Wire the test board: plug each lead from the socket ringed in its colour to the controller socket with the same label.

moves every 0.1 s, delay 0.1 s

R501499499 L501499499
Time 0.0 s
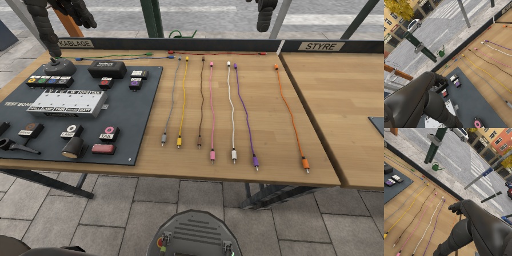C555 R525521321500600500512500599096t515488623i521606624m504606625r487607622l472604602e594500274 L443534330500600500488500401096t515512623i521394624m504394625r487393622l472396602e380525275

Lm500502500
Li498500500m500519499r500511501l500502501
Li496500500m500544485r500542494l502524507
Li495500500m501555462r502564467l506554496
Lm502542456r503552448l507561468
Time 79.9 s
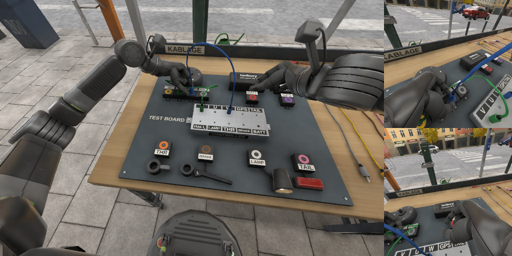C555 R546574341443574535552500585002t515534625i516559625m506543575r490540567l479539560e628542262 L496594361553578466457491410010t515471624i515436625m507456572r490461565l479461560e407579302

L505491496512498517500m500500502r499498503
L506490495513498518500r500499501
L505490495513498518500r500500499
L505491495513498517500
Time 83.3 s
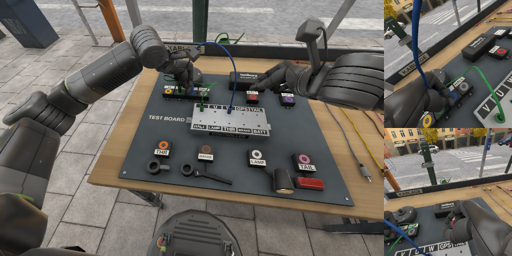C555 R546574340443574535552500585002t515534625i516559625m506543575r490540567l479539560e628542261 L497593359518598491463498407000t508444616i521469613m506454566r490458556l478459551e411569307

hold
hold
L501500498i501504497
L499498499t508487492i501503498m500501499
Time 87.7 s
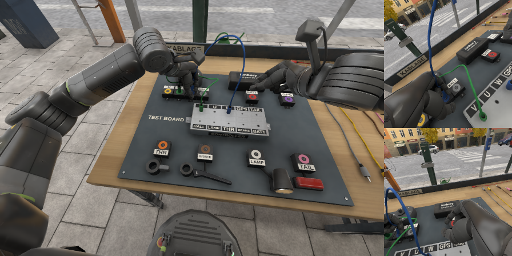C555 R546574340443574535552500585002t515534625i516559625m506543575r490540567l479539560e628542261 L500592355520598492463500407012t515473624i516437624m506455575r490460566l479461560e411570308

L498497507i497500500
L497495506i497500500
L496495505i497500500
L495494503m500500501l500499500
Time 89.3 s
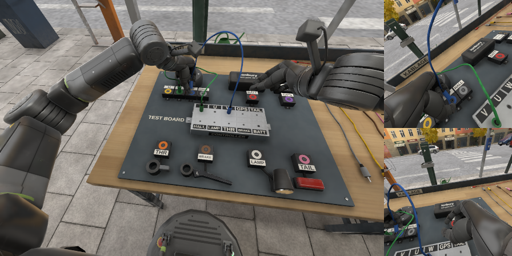C555 R546574340443574535552500585002t515534625i516559625m506543575r490540567l479539560e628542261 L498590359520598492464500407014t515474624i515433625m506457575r490460566l479461560e411568308

hold
Li498500499
hold
hold
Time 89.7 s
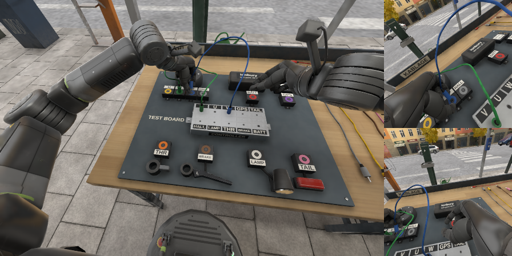C555 R546574340443574535552500585002t515534625i516559625m506543575r490540567l479539560e628542261 L498590359520598492464500407014t515474624i515433625m506457574r490460566l479461560e411568308

Li499499500
Li500499500
hold
hold
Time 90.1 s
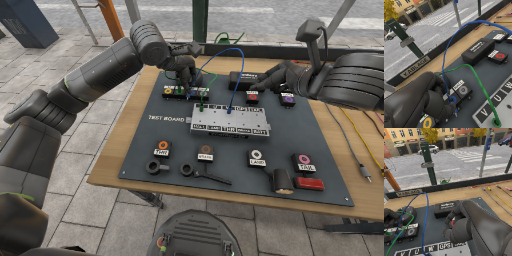C555 R546574340443574535552500585002t515534625i516559625m506543575r490540567l479539560e628542261 L498590359520598492464500407014t515474624i515433625m506457574r490460566l479461560e411568308

hold
hold
hold
hold
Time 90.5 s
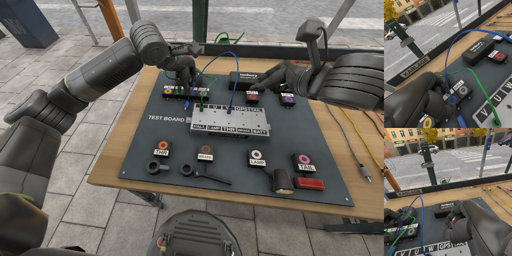C555 R546574340443574535552500585002t515534625i516559625m506543575r490540567l479539560e628542261 L498590359520598492464500407014t515474624i515433625m506457574r490460566l479461560e411568308

hold
hold
L496492500t500498500i500501500
R499497499500499500500t500497500i499503501 L492483502t500496499i500502500
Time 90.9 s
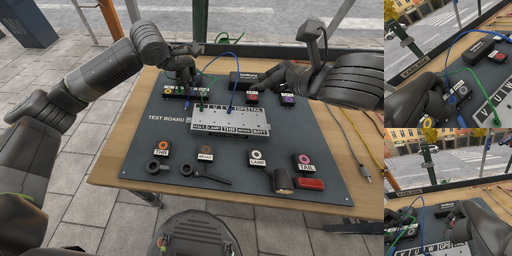C555 R546574340443574535552500585002t515534625i516559625m506543575r490540567l479539560e628542261 L498590359520598492464500407014t515474624i515433625m506457574r490460566l479461560e411568308

R499490499499494498500t500495500i499506501 L488474504t501484496i502514497m500500498r500500498l500500498
R498480499498487496500i499505500 L485469504t500499500i500502500m500499500r499500500l500501500
R497471498497481494500 L480464504t501490497i502510497m500500499r500500499l500500499
R495465498497477493500 L476461503501498501500t500507502i499494502m500500501r500500501l500500501
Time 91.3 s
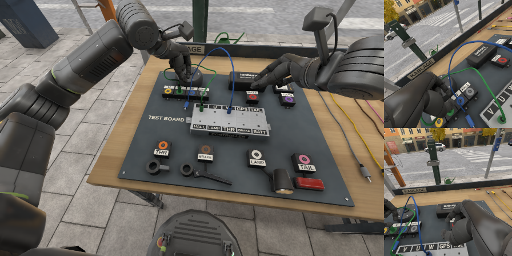C555 R545569340442577527541500591009t515530625i515564626m506543575r490540567l479539560e628540260 L493580361520598492464500407002t515466623i516440624m506456573r490460565l479461559e410564308

R493463498498474492500e495481503 L470464499501497503500e487478495
R490466499498473491500 L466469494501496504500
R484472501499472490500 L460475489502494505500t499503501
R478480502500472490500 L457481485502492506500
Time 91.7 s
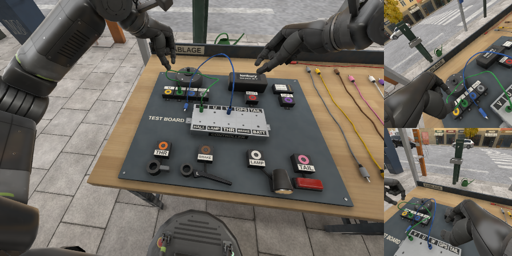C555 R542556339446584503507500600009t515529625i515564625m506543575r490540567l479539560e626533261 L481566360516599495468500405009t516470624i515436625m506457574r490460566l478461559e405556306

R474488505502473490500 L455482483502492506500
R471492506503473489500 L455483482501492507500
R469495506504473489500 L456485483501492507500
R468496506504473490500e470494531 L459485484501492507500
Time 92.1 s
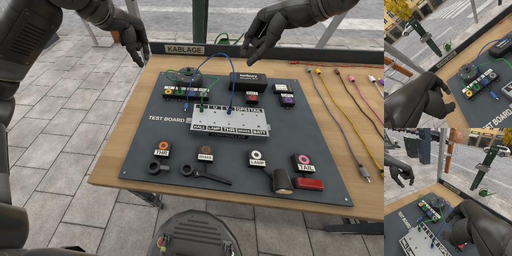C555 R532551341461591487468500595009t515529625i515564625m506543575r490540567l479539560e618530272 L462560354507600499479500402010t515471624i515436625m506457574r490460566l478461560e394552299

R469497506505473491500e469495528 L466487486501493506500
R469497505506473491500 L473489489501495505500
R468501505507474493500 L485494493500497503500
R466506505508473494500
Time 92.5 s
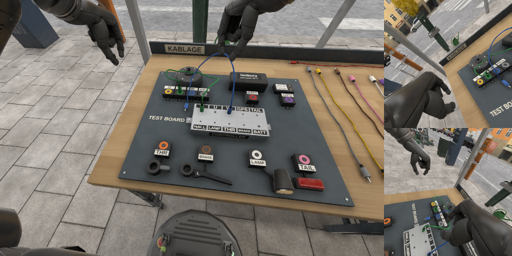C555 R520551343480596482435500576009t515529625i515564625m506543575r490540567l479539560e605528284 L449555349500600501488501401010t515471624i515436625m506457574r490460566l478461560e388549293

R465513505509473496500
R464519505509473497500
R465524505509474499500e469515519 L501498499
R467526504509476500500
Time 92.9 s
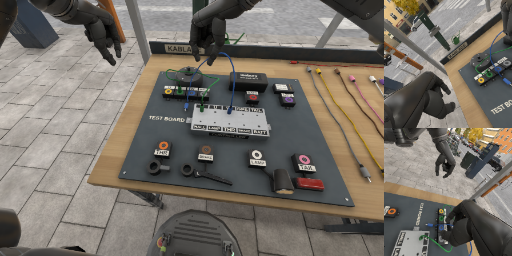C555 R506557346491599488411497546009t515529625i515564625m506543575r490540567l479539560e591532294 L448555348500600500489500401010t515471624i515436625m506457574r490460566l478461560e387549292

R473529503507481500500
R480533502505485500500
R489536501503491501500
R495538500502496501500
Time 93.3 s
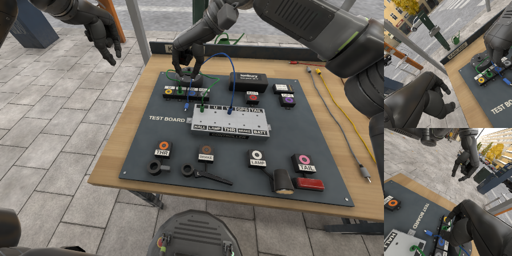C555 R495570348493600495402495521009t515529625i515564625m506543575r490540567l479539560e581540299 L448555348500600500489500401010t515471624i515436625m506457574r490460566l478461560e387549292

R500538499e503520501
R501536499e504517500
R501531499 Le498498498
R500525499
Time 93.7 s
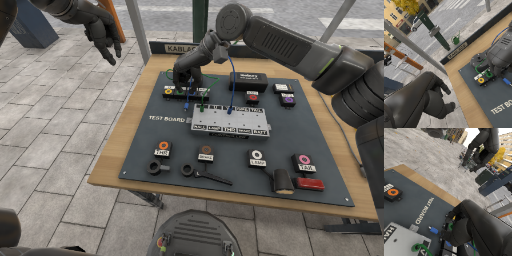C555 R494586348493600496402494519009t515529625i515564625m506543575r490540567l479539560e582548300 L448555348500600500489500401010t515471624i515436625m506457574r490460566l478461560e387549292

R501513498
R501505498
hold
hold
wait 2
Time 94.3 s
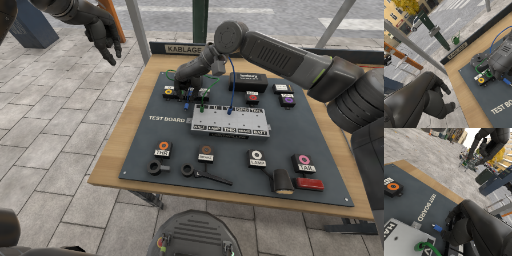C555 R494591348493600496402494519009t515529625i515564625m506543575r490540567l479539560e583552300 L448555348500600500489500401010t515471624i515436625m506457574r490460566l478461560e387548292

R502499499 L502499499
hold
hold
R501498498
L501498498
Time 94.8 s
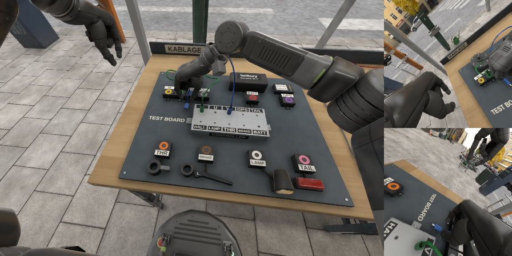C555 R495591348493600496402494519009t515529625i515564625m506543575r490540567l479539560e583552300 L448555349500600500489500401010t515471624i515436625m506457574r490460566l478461560e387548292

hold
R501501499
R501504500
R501508500499499500500
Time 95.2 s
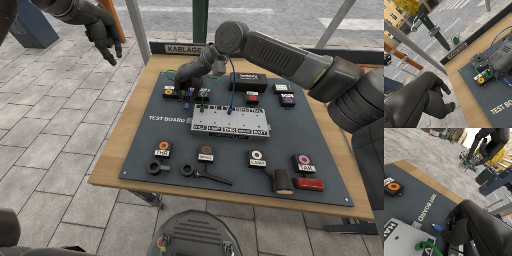C555 R495592348493600496402494519009t515529625i515564625m506543575r490540567l479539560e583552300 L448555348500600500489500401010t515471624i515436625m506457574r490460566l478461560e387548292

R500510499
R500511499
R500511500499500500500
R501510500
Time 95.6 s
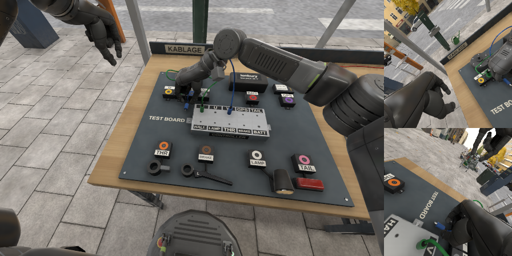C555 R495596348493600495402494518009t515529625i515564625m506543575r490540567l479539560e582555300 L448555348500600500489500401010t515471624i515436625m506457574r490460566l478461560e387548292

R500509499499500501500
R500506499499500501500
R501502499
hold
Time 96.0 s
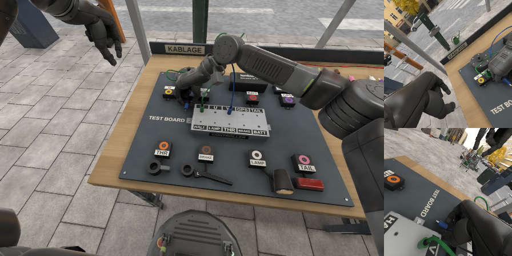C555 R494600348492599493402494519009t515529625i515564625m506543575r490540567l479539560e582558300 L448555348500600500489500401010t515471624i515436625m506457574r490460566l478461560e387548292

Rt500499500 L501499499
Rt500506500i500496500
hold
Ri500496500
Rt500506499i500495500
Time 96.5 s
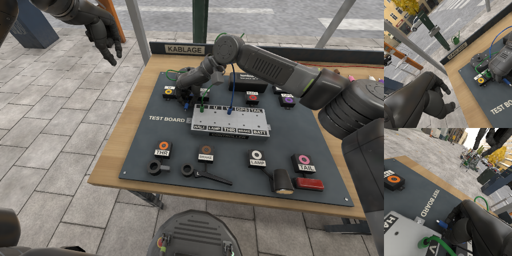C555 R494600348492599493402494518003t515534625i516561625m506543574r490540567l479539560e582558300 L448555348500600500489500401010t515471624i515436625m506457574r490460566l478461560e387548292

Rt500505500
Rt500501500i500499500
Rt500505498i501495498m500501499r500500499l500500499
Rt501509496i502491496m500500497r500500497l500500497
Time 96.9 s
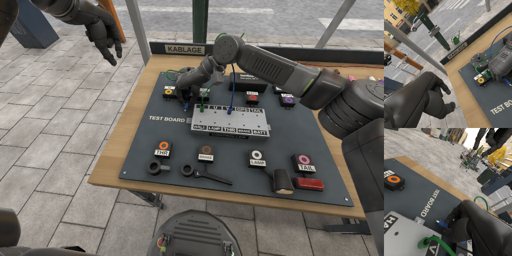C555 R494600348492599493402494519001t515536625i515560626m506543574r490540567l479539560e582558300 L448555348500600500489500401010t515471624i515436625m506457574r490460566l478461560e387548292

Rt501512496i502489496
Rm500500497r500500497
R500498499m500500497r500500497l501501497
R500495499m500500497r500500497
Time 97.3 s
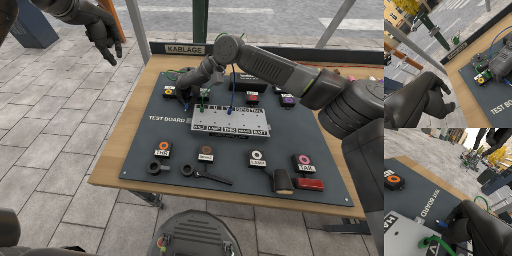C555 R494600348492599493402494519000t515536624i516559625m506544571r490540563l479539557e582558300 L449555348500600500489500401010t515471624i515436625m506457574r490460566l478461560e387548292

R500494499m500500497r500500497
R501495499m500500497r500500497l500500498
hold
Rm500500497r500501497l500500498
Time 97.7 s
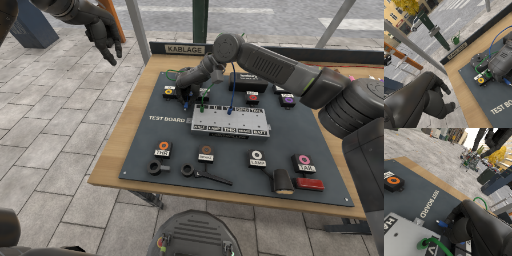C555 R494599348492599493402494519000t515537624i516559625m506544567r490540560l479540554e581557300 L449555348500600500489500401010t515471624i515436625m506457574r490460566l478461560e387548292

hold
R500498498m500500497l500501499
R497494496500505500500
R494491493500512500500m500501498r499501499l500501499
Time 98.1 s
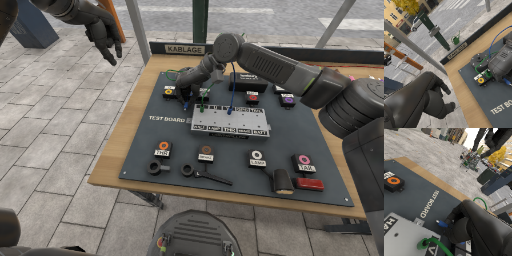C555 R494598348492599493402494519000t515537624i516559625m506544564r491541557l479541552e582557300 L449555348500600500489500401010t515471624i515436625m506457574r490460566l478461560e387548292

R491490490500518500500e508481498
R488491488500522500500
R487493488501525500500r500502499
R485496486500528500500
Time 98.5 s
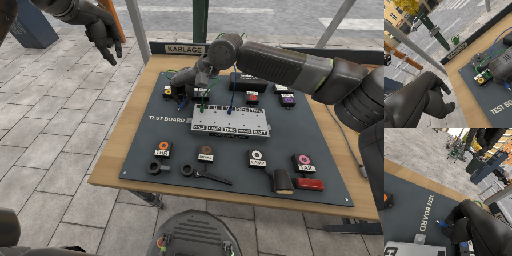C555 R490595344491599495410494544000t515537624i516559625m506545563r490542556l478541551e584550299 L448555348500600500489500401010t515471624i515436625m506457574r490460566l478461560e387548292

R484497485500528500500
R484498485500528501500
R485499486500528501500
R485499486500528501500e475487505
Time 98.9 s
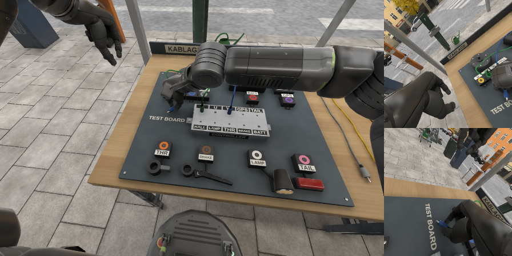C555 R483595339490599499434494575000t515537624i516559625m506545563r490543556l478541551e582541299 L448555348500600500489500401010t515471624i515436625m506457574r490460566l478461560e387548292

R486500488500526500500
R488502489500522500500
R491506491500516501500
R495508494500511501500
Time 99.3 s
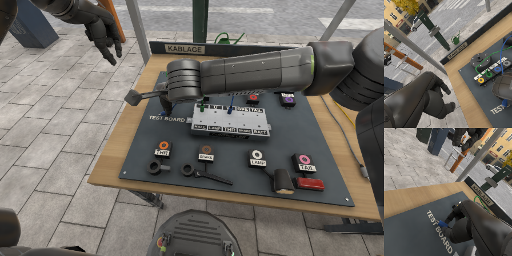C555 R478595334490599503463494593000t515537624i516559625m506545563r490543556l478541551e572537301 L449555348500600500489500401010t515471624i515436625m506457574r490460566l478461560e387548292

R498509497500506500500
R500508498t502508498i501492498
R501505499t500503499i500497499
Rt500499500i500501500
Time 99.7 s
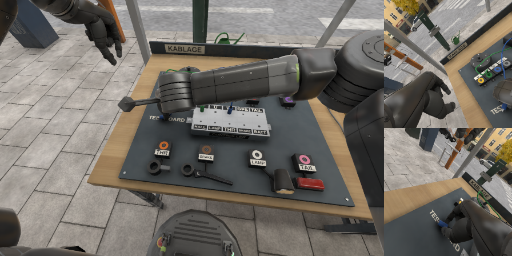C555 R477599333490599503470494595000t515537624i516559625m506545563r490543556l478541551e568539302 L449555348500600500489500401010t515471624i515436625m506457574r490460566l478461560e388548292

R501499499t500499500i500501500
Rt500498500i500502500
Rt500498500i500502500
Rt500494500i499505500m500500502r500499501l500499501
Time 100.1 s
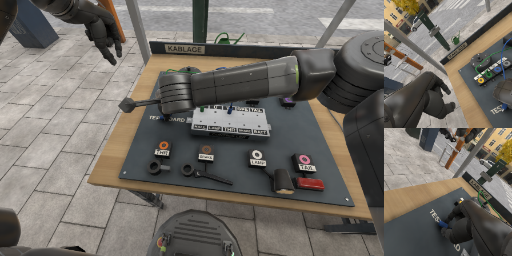C555 R477599333490599503470494595004t515534624i516561625m506545563r490543556l478541551e568539302 L449555348500600500489500401010t515471624i515436625m506457574r490460566l478461560e387548292

Rm500500504r500499502l501498503
Ri499502500m500499504r500498506l500498505
Rm500499507r500499504
Rr500499507
